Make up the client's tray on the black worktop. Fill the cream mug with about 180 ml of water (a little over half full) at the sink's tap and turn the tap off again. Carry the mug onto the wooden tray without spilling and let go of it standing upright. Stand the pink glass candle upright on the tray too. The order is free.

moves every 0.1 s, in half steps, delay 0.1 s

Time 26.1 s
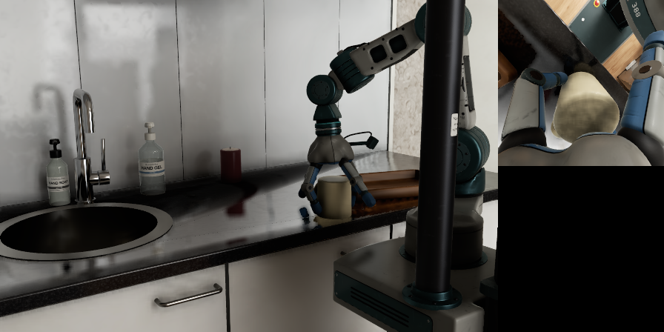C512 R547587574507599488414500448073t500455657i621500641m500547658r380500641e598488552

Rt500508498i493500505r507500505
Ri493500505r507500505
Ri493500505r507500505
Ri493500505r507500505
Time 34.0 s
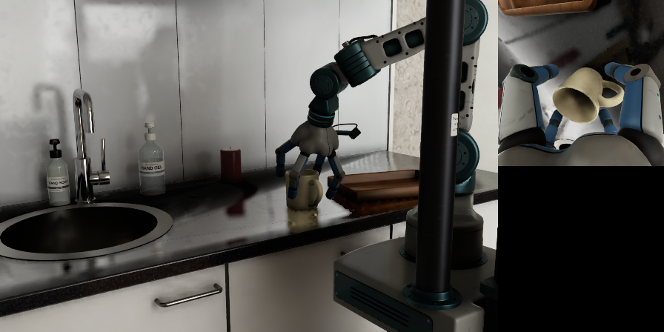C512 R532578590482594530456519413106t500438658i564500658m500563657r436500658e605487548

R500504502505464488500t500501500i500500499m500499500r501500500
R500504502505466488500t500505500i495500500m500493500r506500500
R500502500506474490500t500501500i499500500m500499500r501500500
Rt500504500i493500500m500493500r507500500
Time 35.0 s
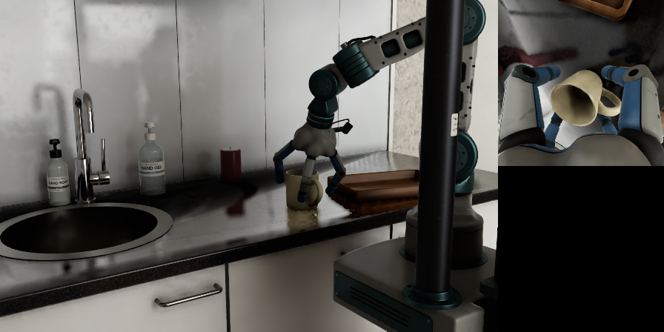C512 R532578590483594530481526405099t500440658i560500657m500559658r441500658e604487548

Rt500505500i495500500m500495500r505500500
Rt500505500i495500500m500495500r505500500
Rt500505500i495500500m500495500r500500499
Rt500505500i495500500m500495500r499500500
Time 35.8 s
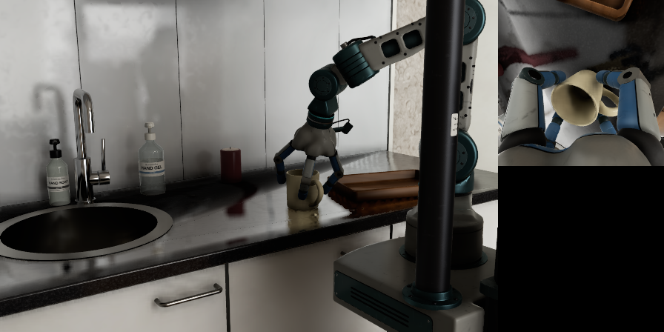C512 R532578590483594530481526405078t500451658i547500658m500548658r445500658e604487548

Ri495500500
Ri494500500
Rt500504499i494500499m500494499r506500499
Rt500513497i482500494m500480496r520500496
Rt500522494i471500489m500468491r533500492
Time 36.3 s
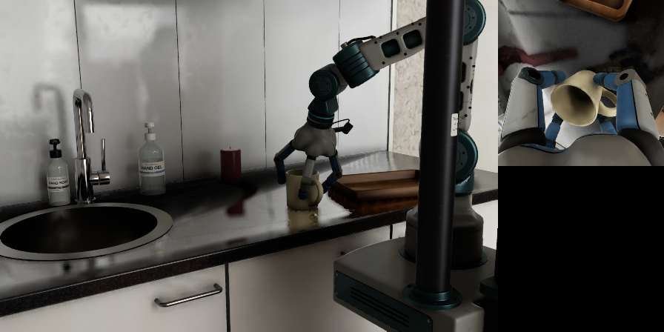C512 R532578590483594530481526405075t500452657i542500658m500547657r446500657e604487548

Rt500524493i467500486m500465488r536500490
Rr535500490
hold
Rt500522494
hold
R500490500
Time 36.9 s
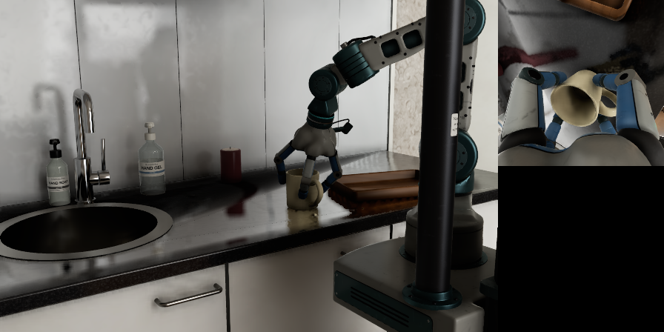C512 R532578590483594529481526405073t500453657i541500657m500546657r448500657e604487548

R500470500
R484456494
R457454484
R425466473500498500500
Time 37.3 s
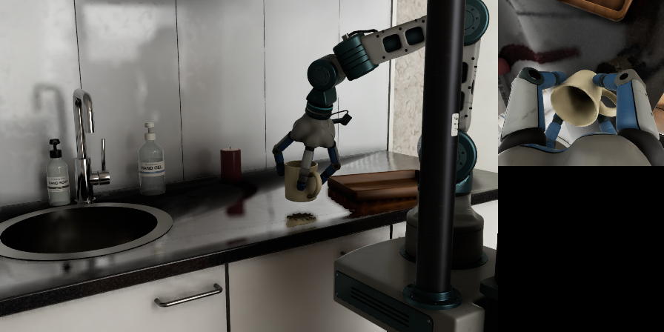C512 R530572589483594530481526405073t500453657i541500657m500546657r448500657e605487548

R405486466
R398498463
R396500462
R396500462500498500500
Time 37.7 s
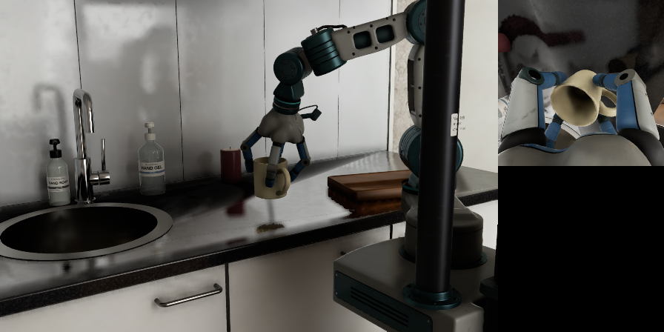C512 R507569581483594529481526405073t500453657i541500657m500546657r448500657e585487551

R398500461
R398500461e405518491
R396500462e406522488
R398500461500498502500e403522483
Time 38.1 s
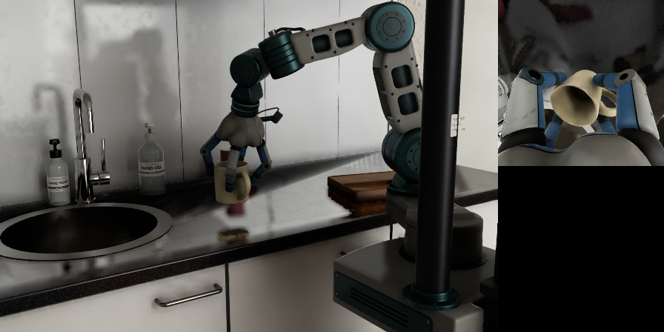C512 R487570573483594529482526405073t500453657i541500657m500546657r448500657e569490550

R398500461e406524480
R396500462
R398500461500498502500
R398500461
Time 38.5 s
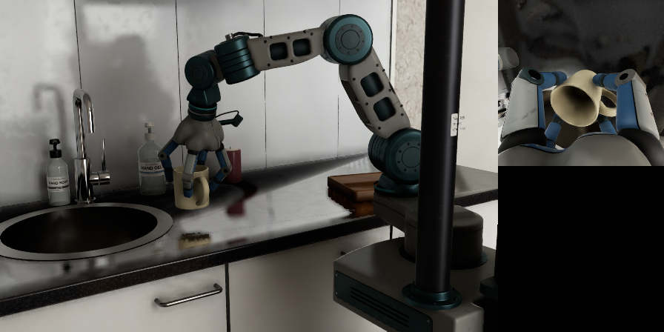C512 R462570564483594528483526405073t500453657i541500657m500546657r448500657e542497544

R398500461
R396498462502498501500
R396498462
R399508465
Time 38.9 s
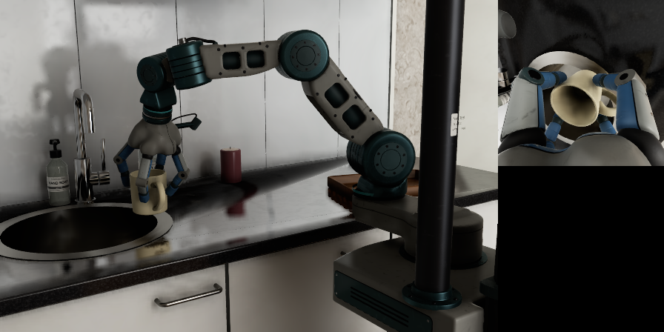C512 R439570556483594529484526405073t500453657i541500657m500546657r448500657e519504535

R401520473
R415540490500498502500
R437562511
R458576531e464560519
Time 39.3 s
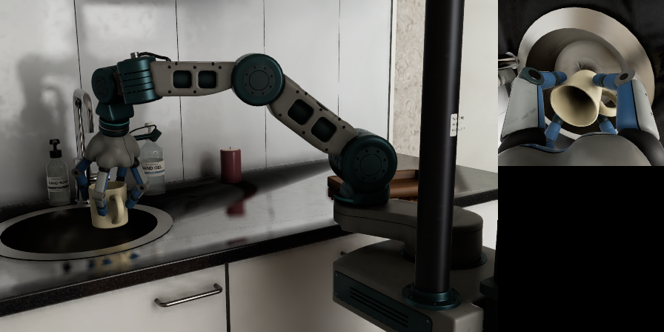C512 R421579553483594528485526405073t500453657i541500657m500546657r448500657e501515528

R470582538
R477586539
R479582538
R481574533
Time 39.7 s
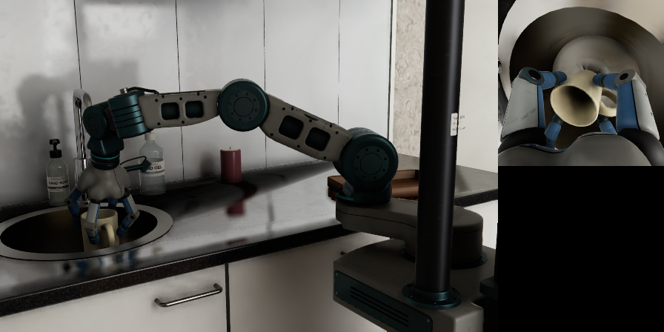C512 R416595559482594529485526405073t500453657i541500657m500546657r448500657e496525532

R487560524t500521494m501466487r534499490
R493548514
R498540509
R501538506
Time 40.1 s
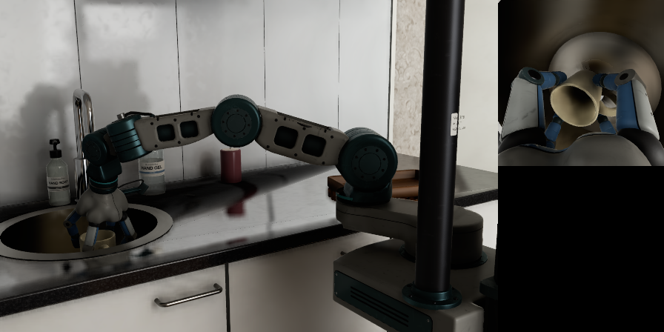C512 R413608564482594529485526405073t500453657i541500657m500545657r448500657e493533535

R500536502
R502528500e503520505
R500512498
hold
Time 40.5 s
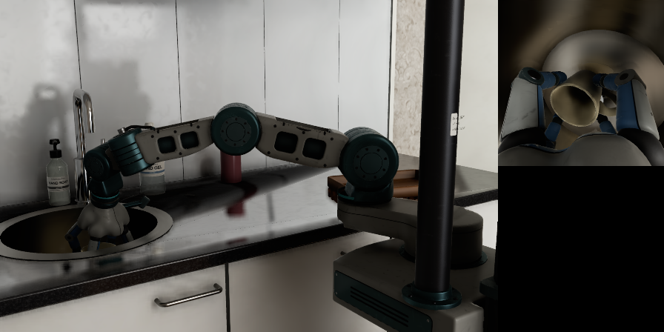C512 R413615564482594529485526405073t500453657i541500657m500545657r448500657e493537536

hold
hold
R502500500t500511498i483500495m500482495r518500497
Rt500499500i501500500m500499500r501500500
Rt500498500i502500500m500502500r498500500
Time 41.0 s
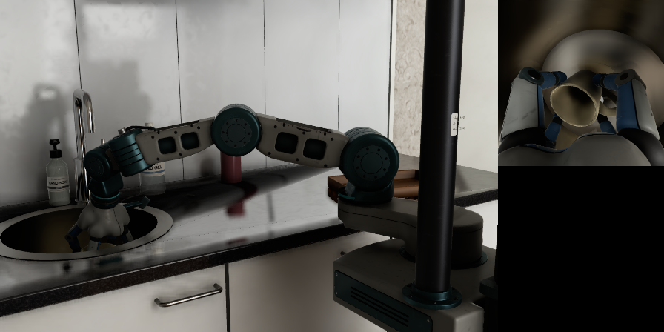C512 R413615564482594529485526405073t500453657i541500657m500546657r447500657e493538537

Rt500496500i504500500m500504500r496500500
Rt500490500i516500500m500511500r490500500
R500500500t500483500i522500500m500517500r483500500
Rt500487500i517500500m500514500r488500500
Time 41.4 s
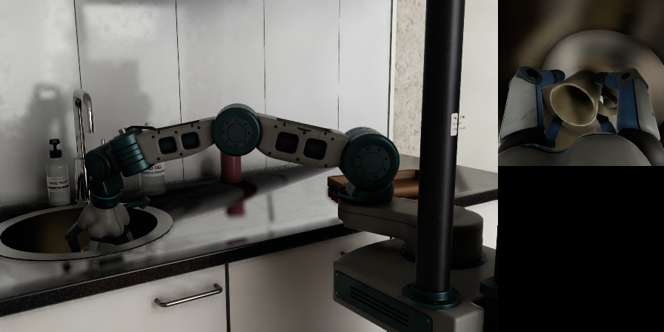C512 R413615564482594528485526405084t500448657i547500657m500550657r443500657e493538537

Rt500494500m500508500r498500500
Rr504500500
Rt500501500
hold
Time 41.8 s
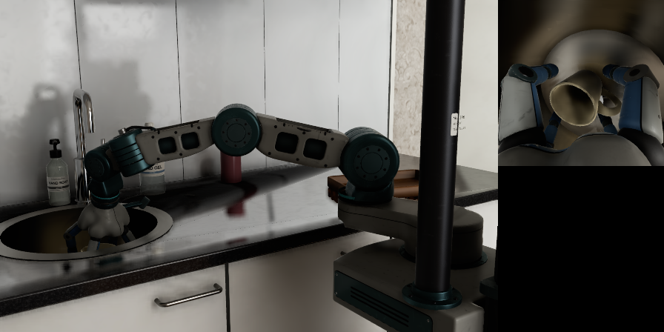C512 R413615564482594529485526405109t500436657i563500657m500563657r434500658e493538536

hold
R501480498t500512500i488500500m500488500r511500500
R504456493t500513500r512500500
R510430483500502502500t500512500i488500500m500488500r512500500
R518414475499504502500t500512500i488500500m500488500r512500500
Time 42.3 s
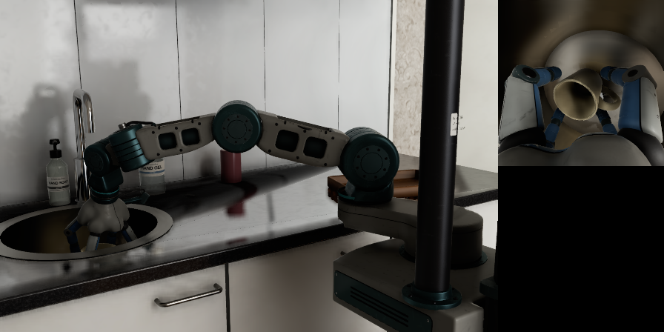C512 R413611563481594529485526405092t500445657i556500658m500556657r443500658e494535536

R526406463498506507500t500512500i488500500m500488500r498500500
R534408454498510509500t500512500i488500500m500488500
R536410460495516514500t500511500i488500500m500488500e551446491
R531418476492522518500t500511501i488500500m500488500e557458505
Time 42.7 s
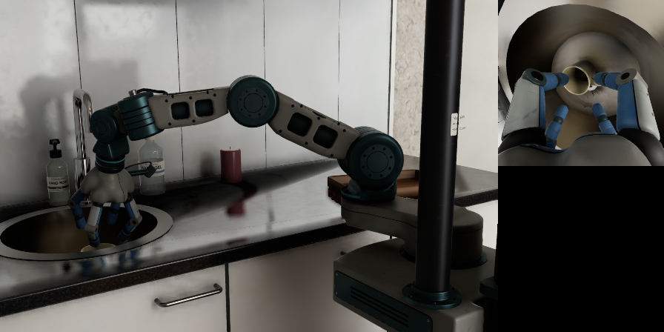C512 R419589554477593528478523405061t500461657i541500658m500541657r446500658e505519533

R524438506491526523500t500511500i488500500m500488500e554472520
R515458527492526525500t500511500i487500500m500488500
R510470539492526525500t500503498i495500498m500495498r507500499
R508474541492526525500t500509496i486500494m500486494r521500497
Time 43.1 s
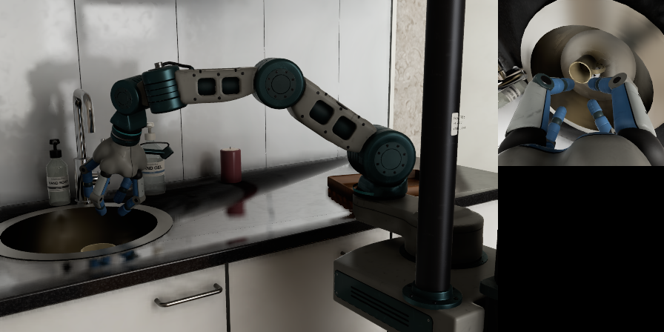C512 R423578556467590528460514410037t500473657i529500658m500529658r444500658e514515537

R508474541492526527500t500502500i497500500m500496500r510500500
R508474541492526527500m500499502r511500501
R508474541492526527500m500503503r510500501
R506474542492526527500r511500500
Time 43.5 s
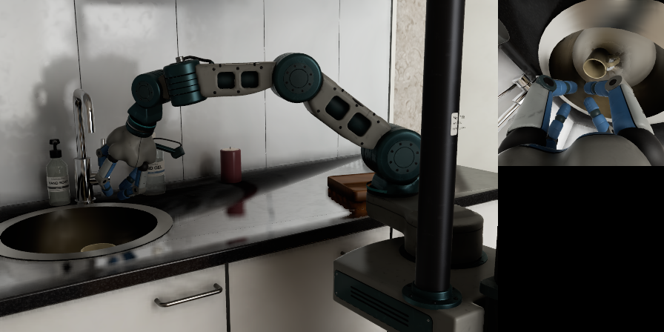C512 R425572564456585531441499419025t500477656i522500656m500522656r458500657e523513543

R506474542492528527500r513500499
R506474542490528527500r512500500
R508474541492526527500t500507497i489500495m500489495r509500496
R508474541492526527500t500501500i501500500m500500501r503500500
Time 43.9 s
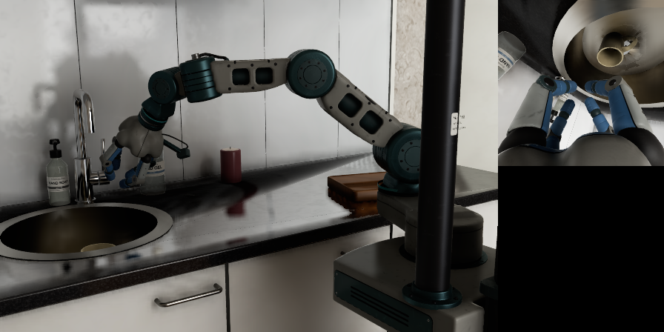C512 R426566575446576536427478436027t500477657i523500657m500523657r473500657e532511547

R506474540492526527500t500502500i496500499m500496499r504500499
R506474542492526527500t500504498i492500497m500492497r510500497
R507474544492526527500t500499501i501500501m500501501r499500501
R505474546492526527500t500497502i505500502m500505502r498500502
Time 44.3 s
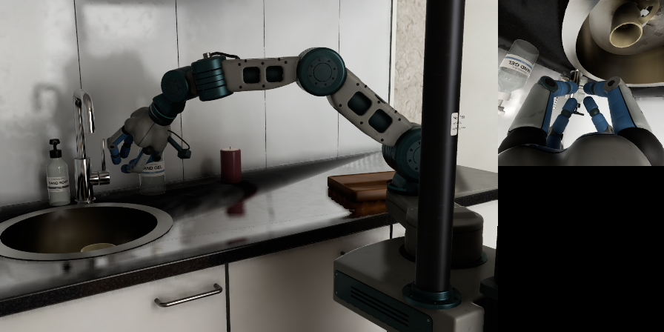C512 R427560583440568542422462450018t500480656i518500656m500518656r479500656e536510548

R492478558494524524500t500495502i508500503m500508503r496500503e496516516
R480480569495520520500e482524521
R478484567495516514500
R481488550498510509500
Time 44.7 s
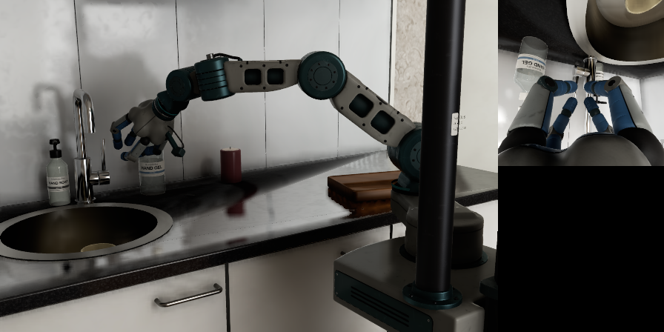C512 R425555597437559550423445468026t500477657i522500657m500522657r477500657e534514553

R490494525499504506500
R496498509
hold
hold
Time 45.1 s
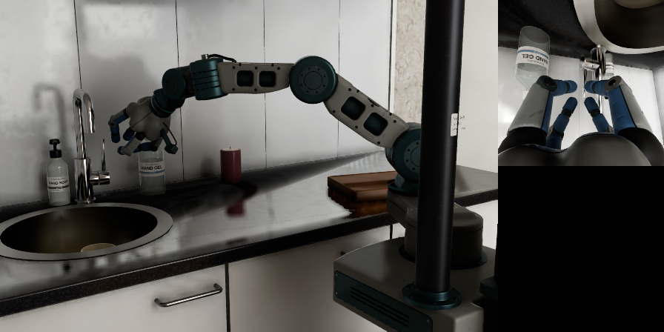C512 R423554602437558552424442471027t500477657i522500657m500523658r477500658e532515554

hold
hold
R489500507
R475500516
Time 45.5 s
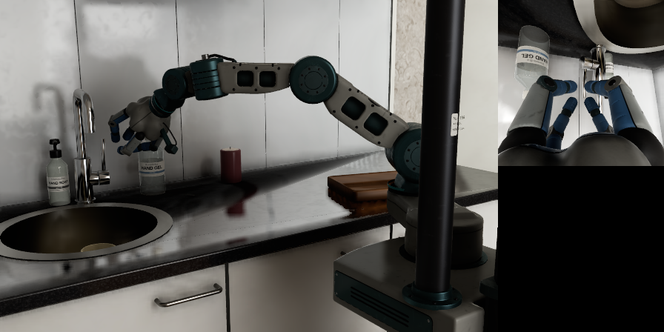C512 R422553602437557552424442471027t500477657i522500657m500523658r477500658e532515554

R463500524
R458500529
R457502527
R463506524
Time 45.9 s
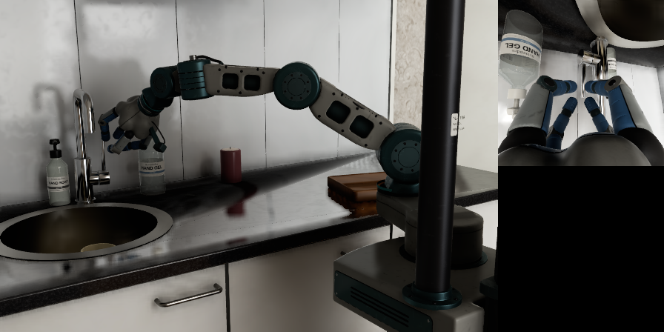C512 R414553608437558552424442471027t500477657i522500657m500523658r477500658e525518556

R468506520
R475508516
R485508508
hold
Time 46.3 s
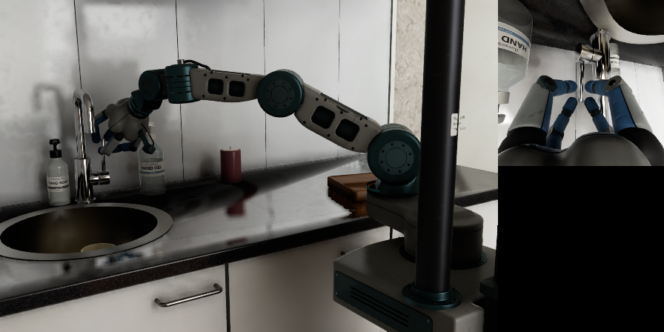C512 R408555611437558552424442471027t500477657i522500657m500523658r477500658e517522558

hold
hold
Rt500505500i495500500m500495500r505500500
hold
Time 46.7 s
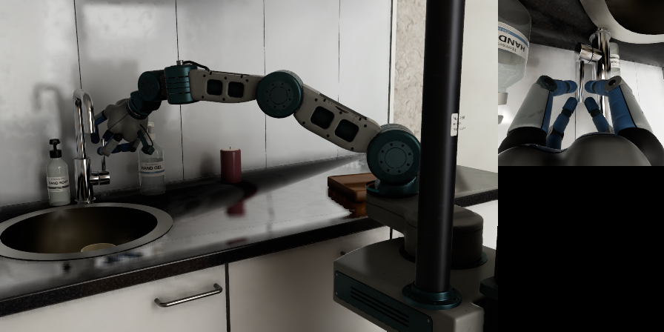C512 R408555611437557552424442471025t500478657i522500658m500522658r478500658e516522558

Ri495500500m500495500r505500500
Rt500505500i495500500m500495500r506500500
Rt500505500i495500500m500494500r500500499
Rt500505500i495500500m500499499r500500499
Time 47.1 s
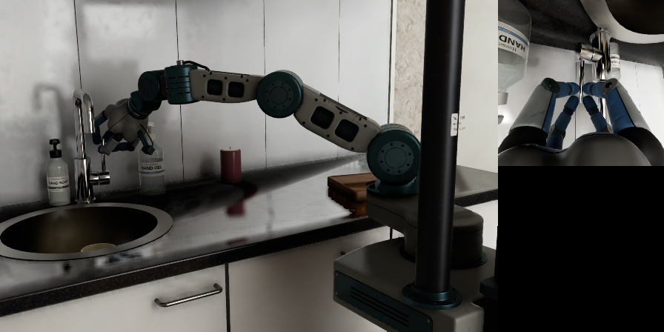C512 R408555612436557552424442471014t500484657i516500658m500517658r482500658e517522558

R500500500t500505500i495500500m500500499
Rt500505500i495500500
Rt500501500i497500500
Rt500505497i492500495m500489495r509500496
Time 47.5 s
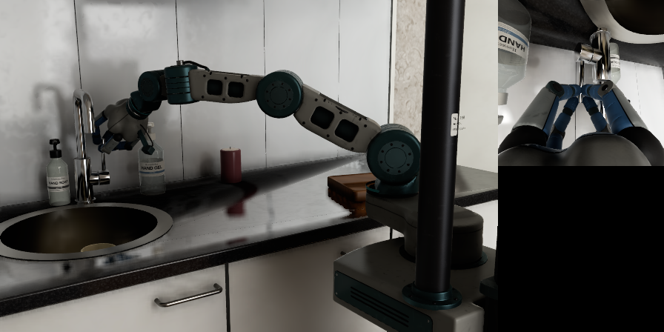C512 R408555611437557552424442471011t500488658i512500658m500518658r480500658e516522558

Rt500510493i484500489m500481490r518500491
Rt500514491i478500485m500476486r524500487
Ri481500488m500478487
hold
Rm500479488r522500487
hold
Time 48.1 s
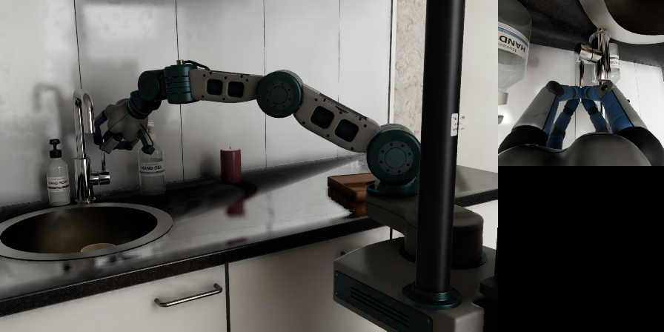C512 R408555611437558551424442471005t500491655i509500655m500515657r482500657e516522558

hold
R504502491516500506500
R509506479530500511500i481500488
R512508472534500514500
R510510475534500514500e520524472
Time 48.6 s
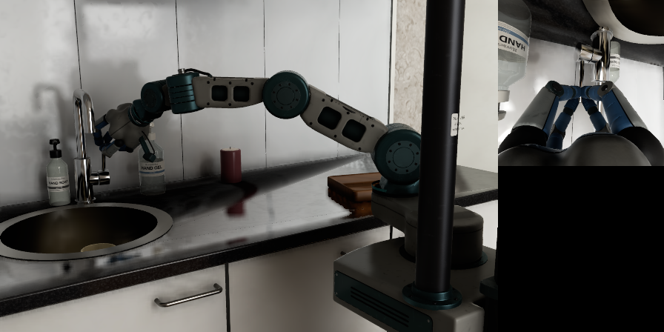C512 R409556609434547558427442464005t500491655i509500656m500515657r482500657e519522555

R510512475534500514500m499480488
R510512475534500514500m499480488
R511514477534502512500m499480488
R509514479532502513500m499480488
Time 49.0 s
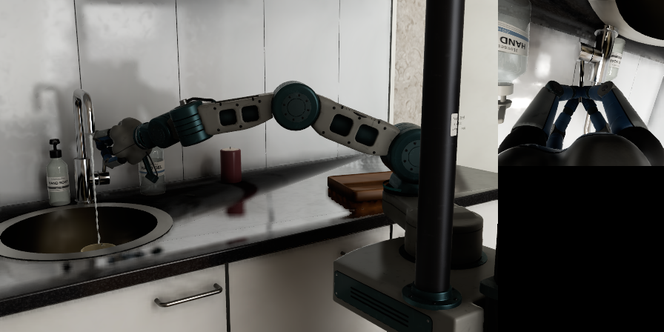C512 R411558603430522568433447448005t500491655i509500656m500515657r482500657e523529548

R507508486521500509500m499480488
Rm499480488
Rm499480488
Rm499480488
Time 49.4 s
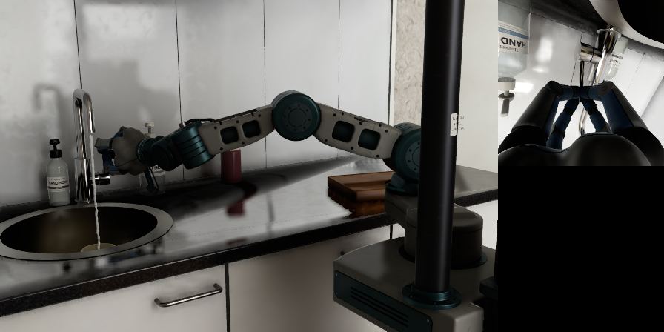C512 R412560601429513569436449443005t500491655i509500656m500515657r482500657e522532547

Rm499480489
Rm499480489
Rm499480489r522499487
Rm499480488r522499487
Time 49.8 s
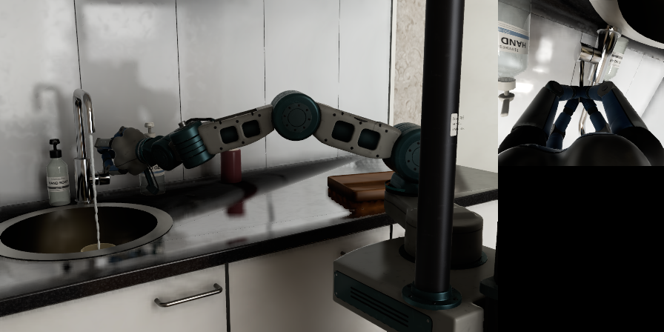C512 R412560601429513569435449444005t500491655i509500656m500515657r482500657e522532547

Rm499480488r522499487
Rm499480488r522499487
Rm499480488r522499487
Rm499480488r522499487
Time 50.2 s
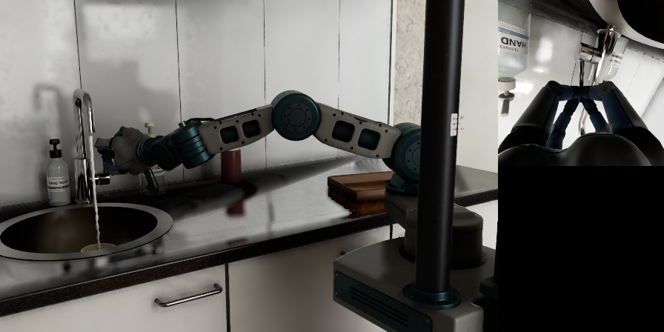C512 R412560601429513569435449444005t500491655i509500656m500515657r482500657e522532547

Rm498480488r523499487
Rm498480488r523499487
Rm498480488r523499487
Rm498480488r523499486
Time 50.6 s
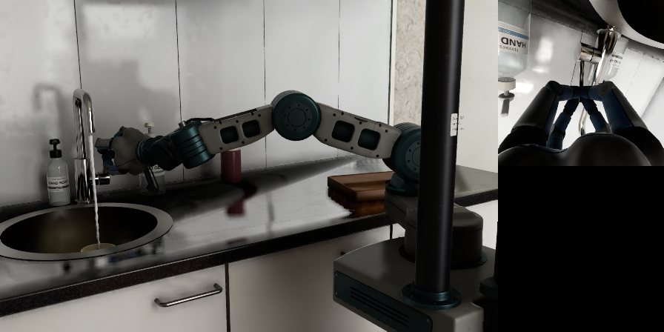C512 R412560601429513569435449444005t500491655i509500656m500515657r482500657e522532547

Rm498480488r523499486
Rm498480488r523499486
Rm498480489r523499487
Rm498480489r523499487
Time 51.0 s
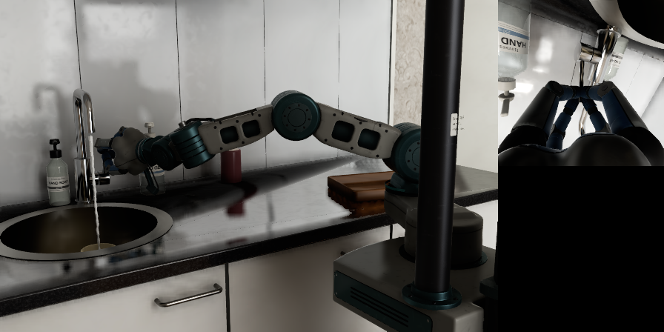C512 R412560601429513569435449444005t500491655i509500656m500515657r482500657e522532547

Rm498480489r523499487
Rm498480488r523499486
Rm498480488r523499486
Rm498480488r523498486
